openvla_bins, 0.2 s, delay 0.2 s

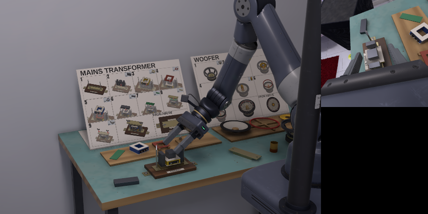R 38 126 1469, -71 70 -11, -42 -29 86, 68. Base. Camera 689, 0 -94 -33

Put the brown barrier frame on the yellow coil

123 113 165 126 126 132 146 128 128 128
